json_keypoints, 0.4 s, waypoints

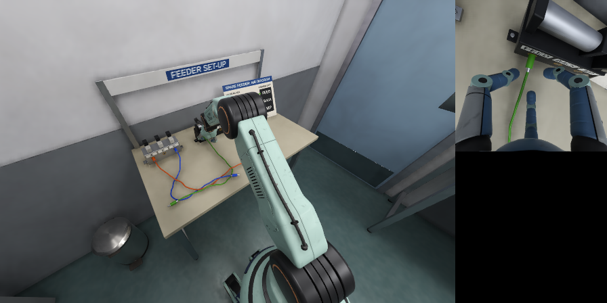R 700 -163 70, 49 -15 -86, -20 -98 6, 47, tips 0 -31 147, 28 16 146, -27 16 146. Base. Camera 38 163 682, 57 -41 -71, -58 -81 0
{"arm": {"points": [641.7, -144.3, 172.7, 706.9, -129.8, 67.6, 693.8, -195.3, 71.7], "thumb": [0.0, -30.9, 146.6], "index": [27.9, 15.9, 146.5], "middle": [-27.1, 15.8, 146.2]}, "base": [0.0, 0.0, 0.000]}

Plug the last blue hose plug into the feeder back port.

{"arm": {"points": [570.5, -143.3, 190.1, 656.3, -129.8, 100.9, 625.0, -186.0, 86.6], "thumb": [0.0, -30.8, 146.7], "index": [27.2, 15.6, 146.4], "middle": [-26.8, 15.8, 146.3]}, "base": [0.1, 0.0, 0.000]}
